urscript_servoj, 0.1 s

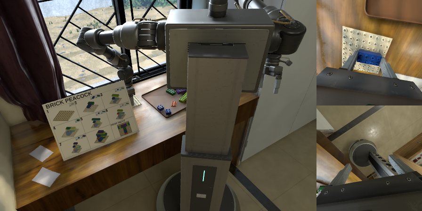R joints 103 -21 136 140 46 -1 -128, 251 -313 217, -35 1 -94, -87 -37 33, 110. L joints 64 68 -117 105 -42 -21 -112, 318 475 27, 0 0 -100, -78 -62 0, 62. Torso joints 842. Base. Camera -810 65 924, 77 15 -63, 15 -99 -5
servoj([1.8014, -0.3586, 2.3702, 2.4457, 0.8087, -0.0163, -2.2327]) # right
rq_move(0) # right
servoj([1.1231, 1.1865, -2.0445, 1.8241, -0.7267, -0.3600, -1.9497]) # left
rq_move(110) # left
set_torso([0.842])
set_base([0.000, 0.000, 0.0000])

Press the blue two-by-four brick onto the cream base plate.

servoj([1.1221, 1.1696, -2.0400, 1.8258, -0.7347, -0.3667, -1.9313]) # left
rq_move(133) # left
set_base([0.000, 0.000, -0.0002])
